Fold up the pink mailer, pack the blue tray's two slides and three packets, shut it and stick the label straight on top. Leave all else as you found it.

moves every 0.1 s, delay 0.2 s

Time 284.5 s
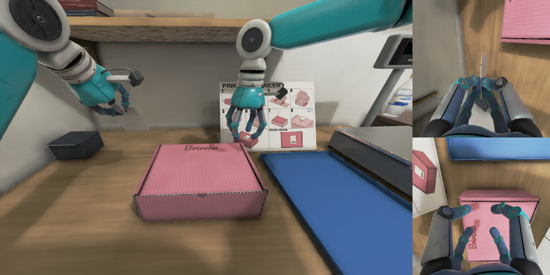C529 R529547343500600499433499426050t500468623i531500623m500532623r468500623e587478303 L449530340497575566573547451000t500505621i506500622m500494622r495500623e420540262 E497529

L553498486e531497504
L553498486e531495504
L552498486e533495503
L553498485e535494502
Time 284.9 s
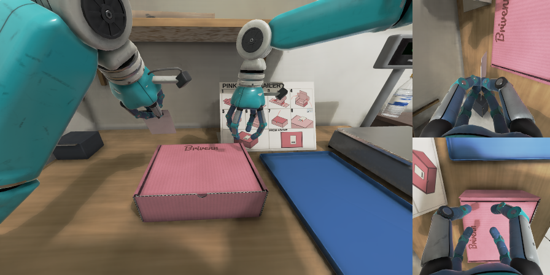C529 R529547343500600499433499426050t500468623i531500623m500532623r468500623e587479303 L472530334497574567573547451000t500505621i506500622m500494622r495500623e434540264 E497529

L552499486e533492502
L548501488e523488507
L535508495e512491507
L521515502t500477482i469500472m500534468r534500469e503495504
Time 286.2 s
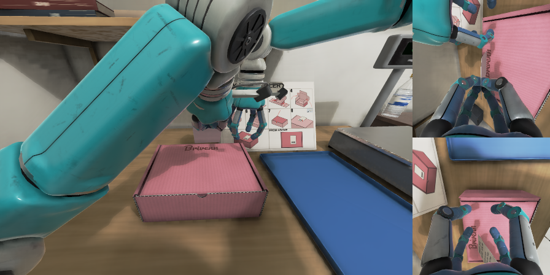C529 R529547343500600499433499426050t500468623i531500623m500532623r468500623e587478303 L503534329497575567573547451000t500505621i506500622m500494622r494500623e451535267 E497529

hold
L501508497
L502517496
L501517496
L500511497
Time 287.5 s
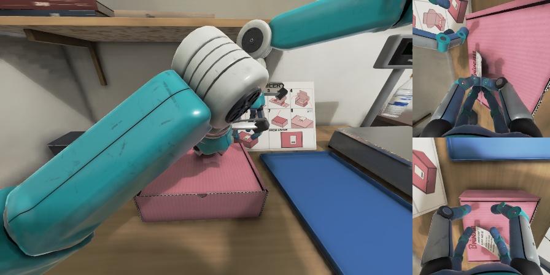C529 R529547343500600499433499426050t500468623i531500623m500532623r468500623e587478303 L503548324496575567574547451000t500505621i506500622m500494622r494500623e447541260 E497529

R476506492 L500517489507500500500
R475506492 L500515492507500500500
R475506492e479502502 L501512494506500501500
R474507492 L501509496505500501500t500478483r533500469
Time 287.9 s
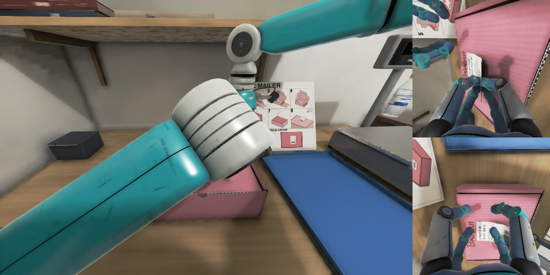C529 R522549341500600499433499426050t500468623i531500623m500532623r468500623e582480304 L503556319496570571573550455000t500505622i506500622m500494622r494500623e444545255 E497529

R468512492501500500500
R465518491
R475519492 Lt500477481i470501473m500535467r535500466
R488517495 Lt500474478i467501468m500537462r538500460
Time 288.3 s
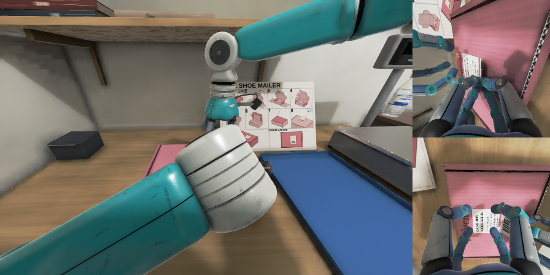C529 R510553338500600500433500426050t500468623i531500623m500532623r468500623e571483304 L504560318496564576573554458000t500505622i506500622m500494622r495500623e442547252 E497529

R497510498 Li467501470m500537463r537500462
Lt500477482i471501475m500534468r534500467
Lt500475479i468501471m500536464r536500463
Lt500478483i472501477m500533470r534500469
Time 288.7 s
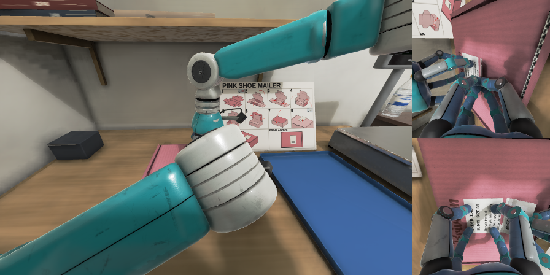C529 R503561336500600500433500426050t500468623i531500623m500532623r468500623e564488303 L504560318496565576573554458000t500505621i506500622m500494622r495500623e442547252 E497529

hold
R500500499
R500502499
R500503499
R500503499
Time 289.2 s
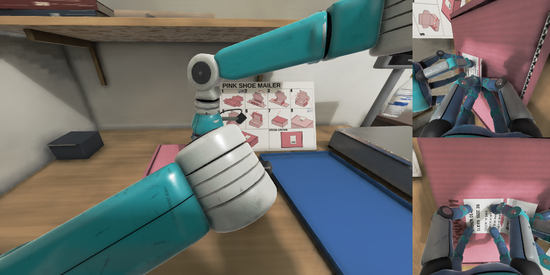C529 R503561336500600500433500426050t500468623i531500623m500532623r468500623e564488303 L504560318496565576573554458000t500505621i506500622m500494622r495500623e442547252 E497529

hold
R500503499
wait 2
Rr499500501 Lt500488492i484500490m500519487r520500486
L500498499t500501500i499500500m500501500r501500500
L500497499499500499500t500502500i501500500m500499500r499500500
R501503499 L500497499t500503500i502500500m500498500r497500500
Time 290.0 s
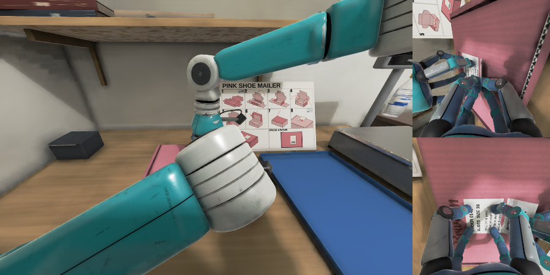C529 R503561336500600501433501426050t500468623i531500623m500532623r469500623e564488303 L504560318496565576573554458000t500505622i506500622m500494622r494500623e442547252 E497529

L500497498499500500500t500504500i503500499m500497499r496500499
L500496498t500499500i499500499m500501499r500500499
Rr498500501 L500494496499500500500t500509501i507500500m500492500r489500500
R501502499t500499500 L500493494498500500500t500513501i509500500m500491500r486500499
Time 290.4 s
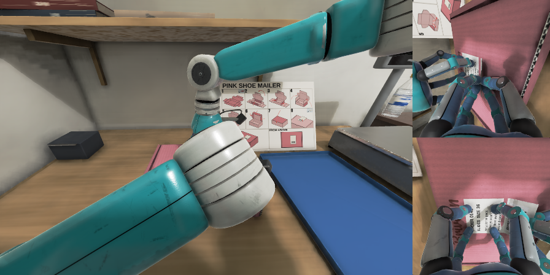C529 R503561336500600501433500426050t500469623i531500623m500532623r469500623e564488303 L504560318496566575573553458003t500508621i509500623m500491623r492500623e442547252 E497529

L501492492498500500500t500515501r485500499
Rr496500502 L502490492498500500500t500515503i504500501m500496501e502498502
L502488490497500500500t500520504i505500501m500495501r481500502
Rr496500501 L501489488495500500500t500521505r481500503
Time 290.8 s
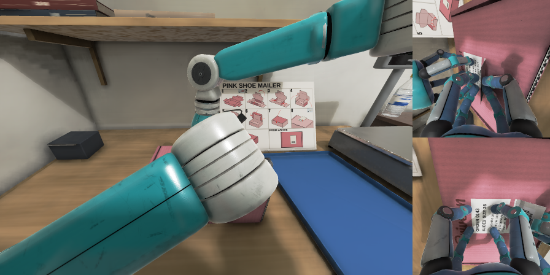C529 R503561336500600500433500426049t500469623i532500623m500532623r470500623e565488303 L503559316496568574573552456014t500511619i516500622m500484622r489500620e443547252 E497529

Rr495500501 L501490487495500500500t500521505r479500504
R500503499r494500501 L500490488496500500500t500521506i502500500r479500506e503499501
L501493492t500508504i493500498m500507498r492500504e495493513
L501497497499500500500t500497500i487500494m500513494r504500500e488487526
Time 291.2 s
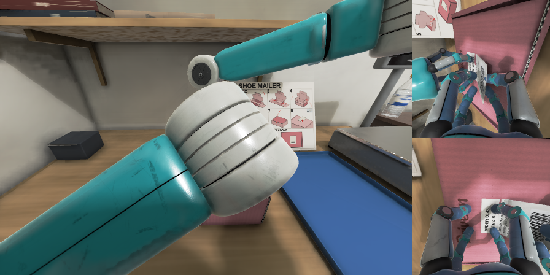C529 R503561336499600500433500426050t500468623i532500623m500532623r470500623e564488303 L504555312496572570573549453025t500518619i520500623m500480623r484500618e445547252 E497529

Rr494500502 Lt500481494i480500490m500520490r522500492e485483532
Rt500500501r493500502 Lt500483493i485500491m500515491r523500490e486480532
Lt500489496r518500492e488478530
Lt500507505i514500506m500485506r489500506e489476529
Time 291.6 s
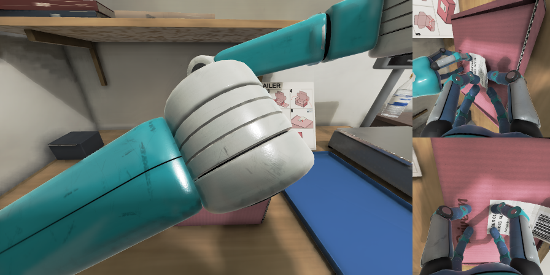C529 R503561336500600501433500426050t500468623i532500623m500532623r470500623e564488303 L504553310496573568573548452016t500520621i509500618m500491618r480500621e441542261 E497529

L493499491496500500500t500516506i520500506m500480506r478500507e488483519
Rr493500501 L482498474489500499500t500516505r475500507e485499502
L475498462485500499500t500508501i511500502r480500503e478495506
Rt500499500r493500501 L473499459484500499500r487500501e472475523
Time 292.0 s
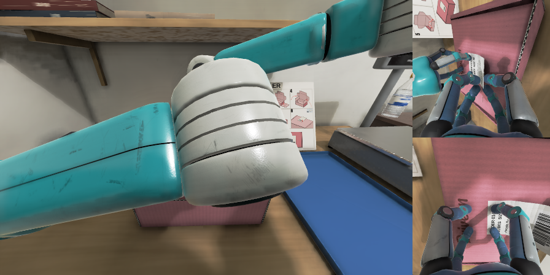C529 R503561336500600501433500426050t500469623i532500623m500532623r469500623e564488303 L503553309496574567574547451021t500519622i515500621m500484621r483500621e436533272 E497529

L477507465487500500500r494500501e474471524
L485524475491500500500r499500500e482490506
L493526485r502500500e490504495
L498513494r505500499
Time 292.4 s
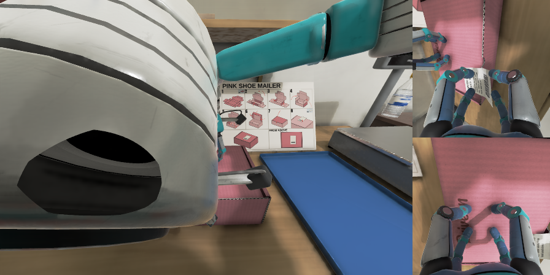C529 R503561336500600501433500426050t500468623i532500623m500532623r468500623e564488303 L493555292498586550574535443039t500527623i526500623m500474623r463500624e425526278 E497529

L500502499r506500499
Rr495500502 Lr507500499
L500499500r506500499
Lr506500499
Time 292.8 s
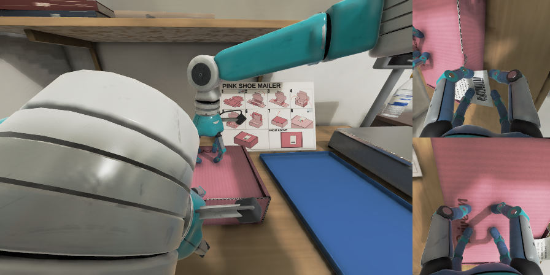C529 R503561336500600501433500426050t500468623i532500623m500532623r468500623e564488303 L491562288498588547574533442040t500527623i526500623m500474623r467500624e422527277 E497529

hold
Lr503500499
L501499501r502500500
hold
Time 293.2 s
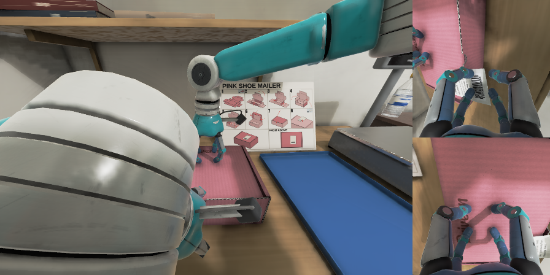C529 R503561336499600501433500426050t500468623i532500623m500532623r468500623e564488303 L491562288498588547574533441040t500527623i526500623m500474623r473500623e422527277 E497529

Rr495500502 L500499500
hold
hold
L498499501501500500500r499500500
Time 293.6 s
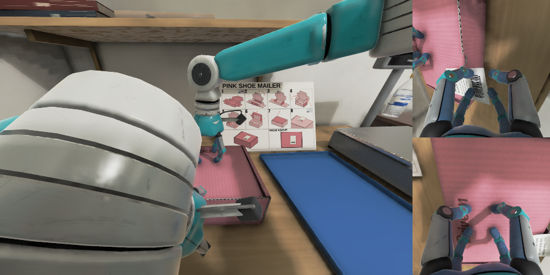C529 R502561336499600501433500426050t500468623i532500623m500532623r468500623e564488303 L491562288498588547574533441040t500527623i526500623m500474623r475500623e423527277 E497529

Rr495500502 L497499502502500500500
L497499503503500501500
L497499504504500501500r499500500
R501503499 L497499503504500500500r499500500
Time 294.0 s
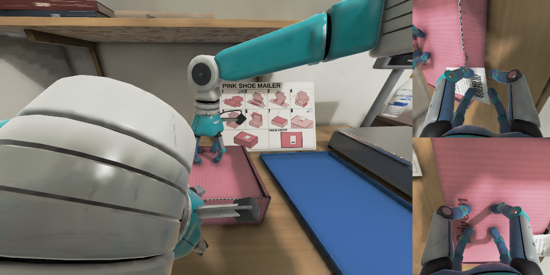C529 R502561336499600501433500426051t500468623i532500623m500532623r468500623e565488303 L490562289498587549574534442040t500526623i526500623m500474623r475500623e422527277 E497529

L497499503504500500500
L497499503503500500500r499500500
L497498503503500500500
hold
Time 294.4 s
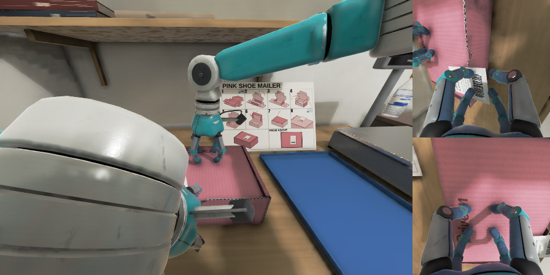C529 R503561336499600501433500426051t500468623i532500623m500532623r468500623e565488303 L489562291497584554574538444040t500526623i526500623m500474623r474500623e421526277 E497529

L499499500501500500500
Rr495500501
hold
hold
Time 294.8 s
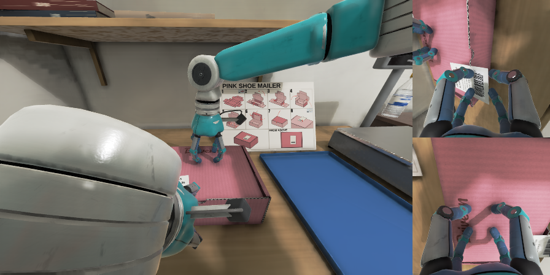C529 R502561336499600501433500426051t500468623i532500623m500532623r468500623e565488303 L488562291497583556574539445040t500526623i526500623m500474623r473500623e420526277 E497529

Rt500500501 L500500499501500500500
L499502498502500500500
L498502497503500500500
L498502497504500500500
Rr496500501 L498502497503500500500
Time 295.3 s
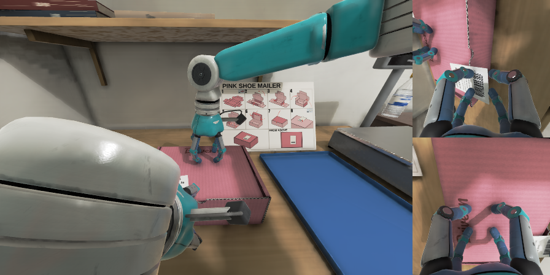C529 R503561336499600501433500426050t500468623i532500623m500532623r468500623e564488303 L488562291497582557574540446040t500526623i526500623m500474623r473500623e420526277 E497529

Rt500500499 L498502497503500500500
hold
Lr501500500
hold
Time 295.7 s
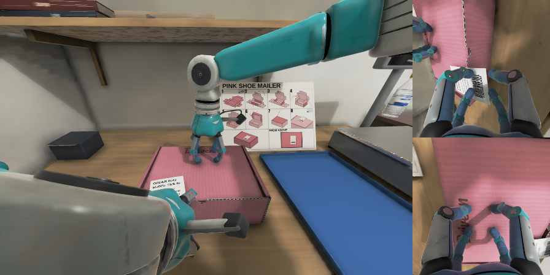C529 R503561336500600501433501426050t500468624i532500623m500532623r468500623e564488303 L487563290497579561574543448040t500526623i526500623m500474623r473500623e419527276 E497529

Rr497500502
hold
L500496501
L499492502
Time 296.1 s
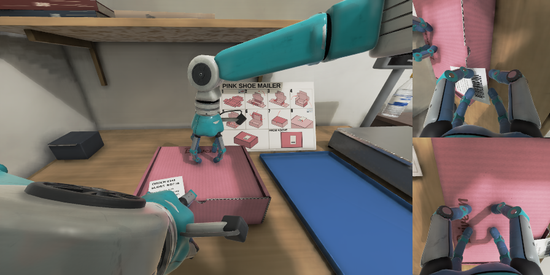C529 R503561336499600501433500426050t500469623i532500623m500532623r468500623e565488303 L487563290497579561574543448040t500526623i526500623m500474623r474500623e419527276 E497529

L497489502
L496488502e499493505
L497488503t500491500i491500500m500509500
Rr497500501 L497490502t500496499i493500498m500506498r507500498
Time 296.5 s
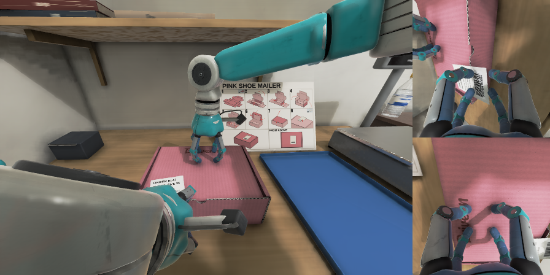C529 R502561336499600501433500426050t500469623i532500623m500532623r468500623e565488303 L487561290497579561574543448040t500526623i526500623m500474623r474500623e419527277 E497529

L497491501t500485493i478500489m500522489r523500489
L497491502501500501500t500478485i467500476m500533476r537500476
L497492502t500474481i465500470m500535470r537500469
L496492501501500500500t500483487i478500482m500523481r525500479
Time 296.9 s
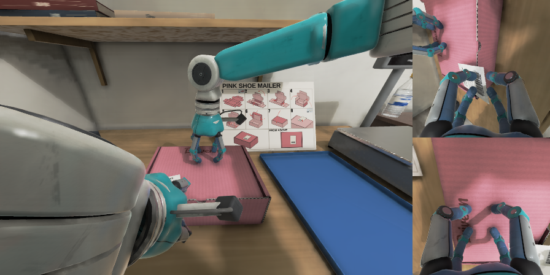C529 R503561336499600501433500426050t500469623i532500623m500532623r468500623e565488303 L485557291497579561574543448023t500519621i517500620m500483620r481500621e418524278 E497529

L496491501t500489493i485500490m500516489r519500486
L496491501t500494496i490500494m500512493r515500490
L497493501e499495503
Li489500493e500496502
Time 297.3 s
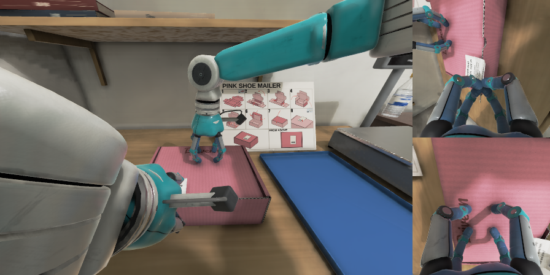C529 R503561336499600501433500426050t500469623i532500623m500532623r468500623e565488303 L484553292497578562574544448002t500509616i505500614m500493614r492500616e417523279 E497529

hold
hold
R501501498 L500498500
R502494499 L500490504500500497500
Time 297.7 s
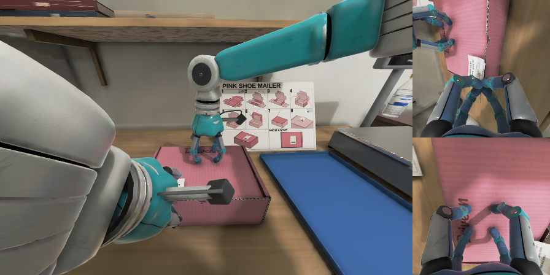C529 R502561336499600501433500426050t500469623i532500623m500532623r468500623e565488303 L483552292497578562574544448003t500509616i505500614m500493615r492500616e416522280 E497529

R503485499 L499481509501500494500
R503479499r501500500 L499477511501501494500
R504478499r502500499 L499476511500501494500e489488505
R510483501 L499477511500501493500e489488504
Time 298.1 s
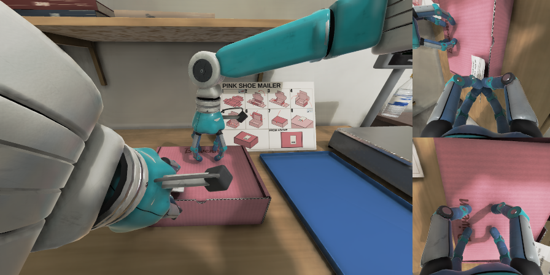C529 R503559336499600500433500426050t500469623i532500623m500532623r466500624e566487303 L483548294500578563575541449003t500509616i505500614m500493615r492500616e415520280 E497529

R516488503r502500499 L500478511500501493500e490490503
R519490503 L503480513500500494500
R520490503 L508482515501500495500
R521492503 L514486519
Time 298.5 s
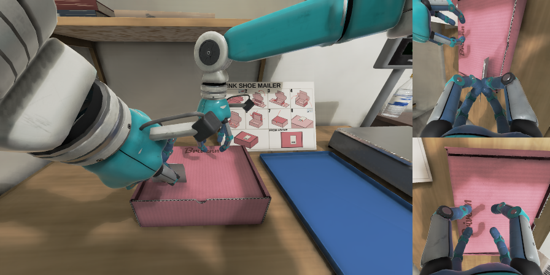C529 R507552337500600500433500426050t500469623i532500623m500532623r468500623e570482304 L483539299509578562578533447003t500509616i505500614m500493615r492500616e410516282 E497529

R522493503 L520488523501500499500
R522493503 L524491525502500500500
R522493503 L526492525e521489511
R522493503 L526492525
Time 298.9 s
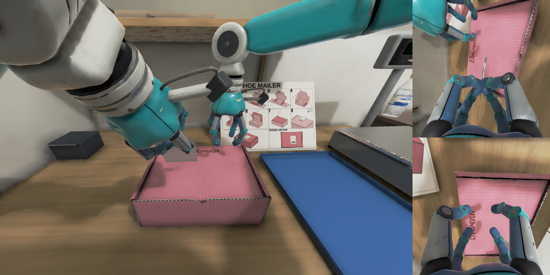C529 R516549339500600500433500426050t500469623i532500623m500532623r468500623e579480304 L488533308512577563580530448003t500509616i505500614m500493615r492500616e414512285 E497529

R522493504e516493498 L525494524502501500500
R522493503 L519499522503500500500
R520493503 L512504519503500500500
R512495501 L506503510
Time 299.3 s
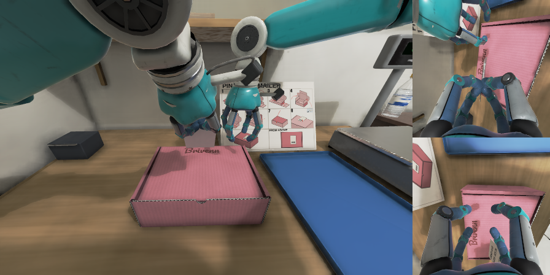C529 R526546340500600500433500426050t500469623i532500623m500532623r468500623e586478303 L499530319512575565580532448003t500509616i505500614m500493615r492500616e423508289 E497529

R504497500 L502500503
hold
hold
hold
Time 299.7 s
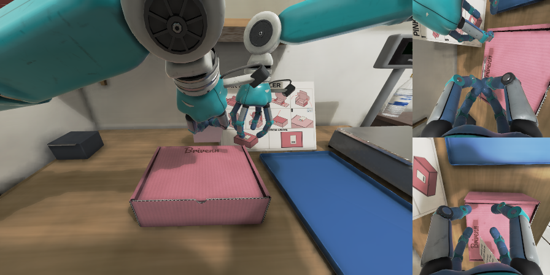C529 R531544341500600500433500426050t500469623i532500623m500532623r468500623e591477302 L503531325512574566579533449003t500509616i505500614m500493615r492500616e426508290 E497529

R500499499
L500498498
L500498497
hold
R500499499
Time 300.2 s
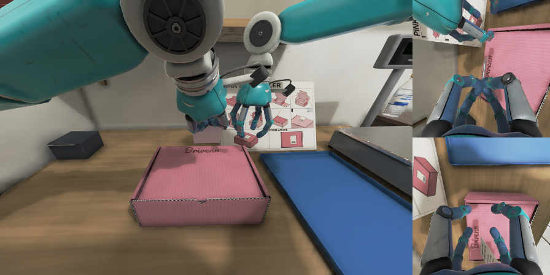C529 R531544342500600500433500426050t500469623i532500623m500532623r468500623e591477302 L503531325512574567580533449003t500509616i505500614m500493615r492500616e426508289 E497529

hold
hold
R498500497t500507500i491500500m500492500r508500500 L501513501500502500500
R496501495501500500500t500511500i488500500m500489500r512500500 L502527502500503500500e495510494
R495502495502501500500i492500500m500489500 L501526501e496510494
